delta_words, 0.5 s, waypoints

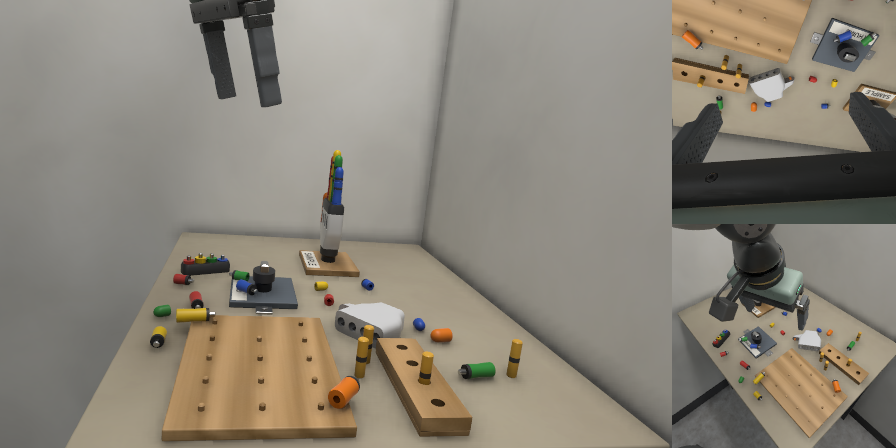R -101 -21 566, 22 96 19, -55 -5 84, 110. Base. Camera 281, 2 20 98, 100 -10 0

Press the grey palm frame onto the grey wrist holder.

R right 29 up 3 away 13 tipaway 3 ccw 6 tipright 4 B500500500
